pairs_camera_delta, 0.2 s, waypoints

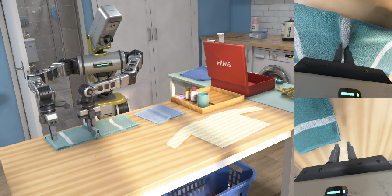R -424 181 1392, 15 97 20, 50 9 -86, 24. L -289 160 1586, 7 94 33, 86 -22 47, 9. Base. Camera 650, -7 -95 -32

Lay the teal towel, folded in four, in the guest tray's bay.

R: position x=-1 y=+0 z=+0 rotation rx=-0.2 ry=+0.0 rz=+0.0 | L: position x=-1 y=-19 z=-6 rotation rx=+0.0 ry=-0.2 rz=-0.2 grip=-4 | base forward=+0 left=+0 turn_left=+0.0
